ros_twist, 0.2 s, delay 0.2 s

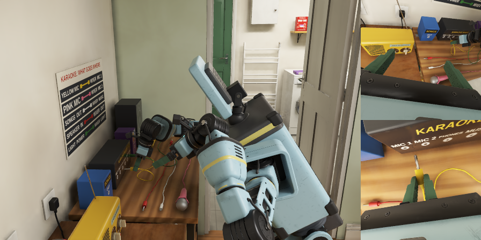R 589 -97 85, 37 4 -93, 7 -100 -2, 15. L 401 274 310, 73 -34 -59, -36 -93 9, 110. Base. Camera 279 1220 725, 7 -95 -29, -100 -7 -1

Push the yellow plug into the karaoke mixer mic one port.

right_twist: {linear: {x: 0.000, y: -0.002, z: 0.000}, angular: {x: 0.00, y: 0.01, z: -0.02}}
right_gripper: {position: 0.000}
left_twist: {linear: {x: 0.000, y: 0.000, z: 0.000}, angular: {x: 0.00, y: 0.00, z: 0.00}}
left_gripper: {position: 0.110}
cmd_vel: {linear: {x: 0.000, y: 0.000}, angular: {z: 0.00}}
